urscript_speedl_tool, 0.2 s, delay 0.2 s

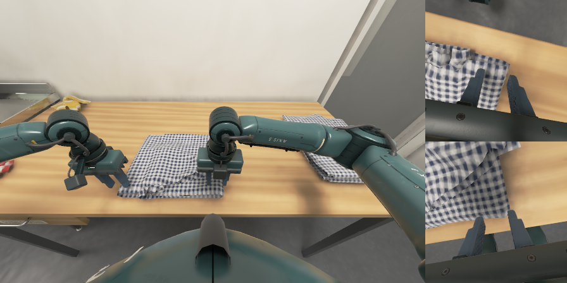R 13 390 243, -5 100 1, 100 5 -1, 36. L -285 394 238, 5 100 -1, -100 5 0, 36. Base. Head 0 43. Camera 1281, 0 68 73, 100 0 0

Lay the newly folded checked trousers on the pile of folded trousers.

speedl(in_tool([0.000, 0.015, 0.026, 0.14, 0.00, 0.00]), a=5) # right
rq_move(160) # right
speedl(in_tool([-0.046, 0.008, 0.022, 0.09, 0.00, 0.00]), a=5) # left
rq_move(160) # left
set_base([0.000, 0.000, 0.00])
set_head([0.00, 0.00])
